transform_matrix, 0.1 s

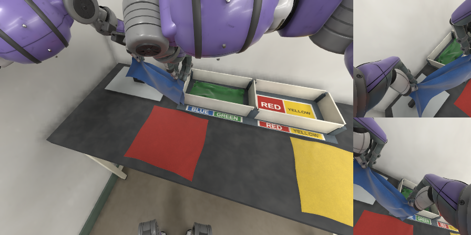R 529 0 198, 10 -6 -99, 87 -48 12, 0, tips 16 43 123, 22 52 126, 3 49 124, -13 47 122. L 637 132 197, 10 -6 -99, -81 58 -11, 0, tips 17 -35 124, 21 -50 126, 4 -46 125, -13 -47 122. Base. Head 0 54. Camera 169 0 470, 58 0 -81, 0 -100 0
right matrix: 0.480 0.871 0.103 0.529 0.877 -0.476 -0.061 0.000 -0.005 0.120 -0.993 0.198; gripper: 0.000; thumb: 0.016 0.043 0.123; index: 0.022 0.052 0.126; middle: 0.003 0.049 0.124; ring: -0.013 0.047 0.122
left matrix: -0.584 -0.806 0.095 0.637 -0.811 0.581 -0.062 0.132 -0.006 -0.113 -0.994 0.197; gripper: 0.000; thumb: 0.017 -0.035 0.124; index: 0.021 -0.050 0.126; middle: 0.004 -0.046 0.125; ring: -0.013 -0.047 0.122
base: 0.000 0.000 0.000
head: 0.001 0.949

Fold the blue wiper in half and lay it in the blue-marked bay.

right matrix: 0.481 0.871 0.103 0.529 0.877 -0.476 -0.063 0.000 -0.006 0.121 -0.993 0.198; thumb: 0.020 0.075 0.105; index: 0.018 0.027 0.114; middle: 0.005 0.041 0.120
left matrix: -0.584 -0.806 0.097 0.636 -0.811 0.581 -0.062 0.132 -0.007 -0.115 -0.993 0.198; thumb: 0.020 -0.071 0.106; index: 0.018 -0.026 0.113; middle: 0.005 -0.036 0.119
base: 0.002 0.004 -0.112
